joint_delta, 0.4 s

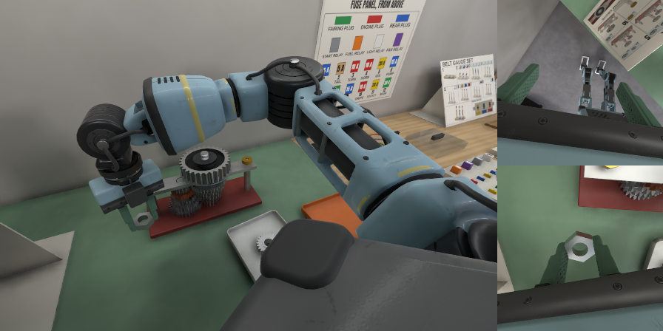R joints 128 38 -106 95 -80 82 -112, 532 -205 114, 1 -1 -100, -23 -97 1, 35. L joints 5 144 44 95 141 -94 37, 426 261 398, 0 0 -100, 0 -100 0, 110. Torso joints 427. Base. Head -54 36. Camera 155 -71 493, 48 -65 -58, -81 -59 0

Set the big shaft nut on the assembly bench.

R430395489468454440650491 L501500500500500500500500 B500500500 E500500
